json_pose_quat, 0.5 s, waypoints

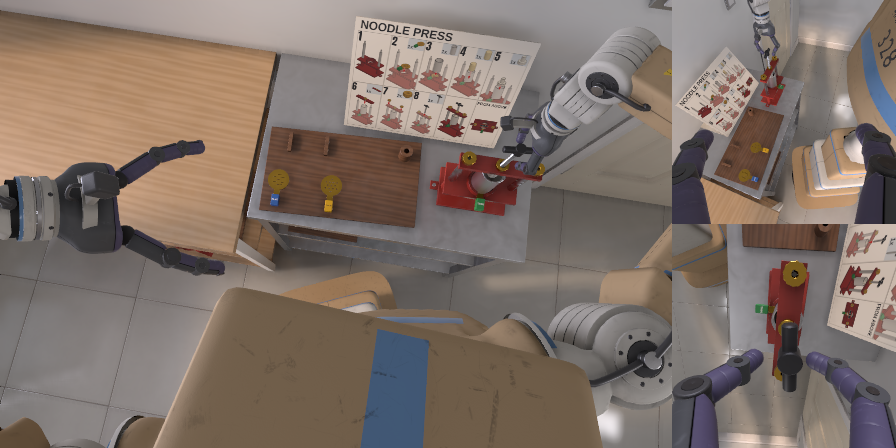R 339 -458 1100, 0 0 -100, 93 -36 0, 39, tips 0 -27 146, 0 28 146. L 289 96 1428, -3 -77 -64, -100 5 -1, 126, tips 0 75 146, 0 -74 147. Base. Camera 134 -27 1921, 19 -4 -98, -25 -97 0
{"right": {"position": [0.339, -0.458, 1.100], "rotation": [0.000, 0.824, 0.566, -0.002], "gripper": 0.039, "thumb": [0.000, -0.027, 0.146], "index": [0.000, 0.028, 0.146]}, "left": {"position": [0.289, 0.096, 1.428], "rotation": [0.303, 0.623, -0.657, 0.296], "gripper": 0.126, "thumb": [0.000, 0.075, 0.146], "index": [0.000, -0.074, 0.147]}, "base": [0.000, 0.000, 0.000]}

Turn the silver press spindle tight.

{"right": {"position": [0.298, -0.469, 1.103], "gripper": 0.053, "thumb": [0.000, -0.035, 0.146], "index": [0.000, 0.034, 0.146]}, "left": {"rotation": [0.303, 0.623, -0.657, 0.297]}}
